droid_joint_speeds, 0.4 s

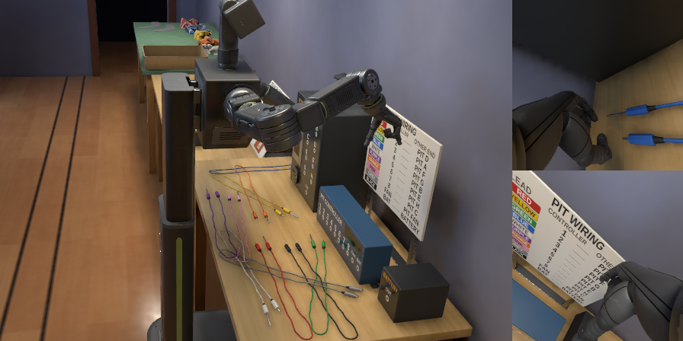R joints 15 101 6 122 -90 71 -146, 434 -367 435, 0 0 -100, 100 0 0, 61, tips 13 -11 103, 13 89 104, 5 36 63, -8 33 56, -18 33 50. L joints 56 61 -91 62 134 -26 -89, 544 432 37, 20 16 -97, -64 77 0, 13, tips 14 -22 91, 14 -57 92, 5 -36 62, -8 -34 55, -18 -33 50. Torso joints 837. Base. Camera -257 -1686 994, 22 88 -42, 97 -22 5

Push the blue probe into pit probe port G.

[0.00, 0.00, 0.00, 0.00, 0.00, 0.00, 0.00, 0.25, 0.000, 0.000, 0.000, 0.000, 0.000, 0.000, 0.000, 0.000, 0.000, 0.000, 0.000, 0.000, 0.000, 0.000, 0.000, -0.16, 0.20, -0.05, 0.48, -0.10, 0.29, 0.04, 0.84, 0.000, 0.000, 0.000, 0.000, 0.000, 0.000, 0.000, 0.000, 0.000, 0.000, 0.000, 0.000, 0.000, 0.000, 0.000, 0.000, 0.000, 0.000, 0.000]
